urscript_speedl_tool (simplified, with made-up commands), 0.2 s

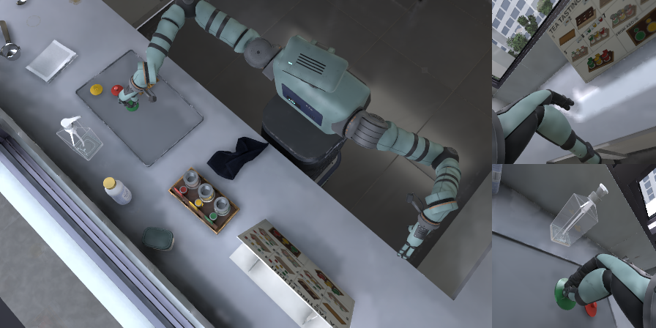R -413 1393 734, -1 100 0, -98 -1 -21, 1, tips 13 31 104, 17 41 104, 3 50 106. L 548 1334 211, -1 100 0, 40 0 92, 81, tips 13 10 103, 18 -89 104, 3 -89 105. Base. Camera 1479, 2 94 34, 100 -2 0

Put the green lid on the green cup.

right: speedl(in_tool([0.206, -0.120, -0.026, 0.04, -0.01, -0.11]), a=5)
right: rq_move(255)
right: set_thumb([0.000, 0.000, 0.000])
right: set_index([0.000, 0.000, 0.000])
right: set_middle([0.000, 0.000, 0.000])
left: speedl(in_tool([0.000, 0.000, 0.000, 0.00, 0.00, 0.00]), a=5)
left: rq_move(0)
left: set_thumb([0.000, 0.000, 0.000])
left: set_index([0.000, 0.000, 0.000])
left: set_middle([0.000, 0.000, 0.000])
set_base([0.000, 0.000, 0.00])
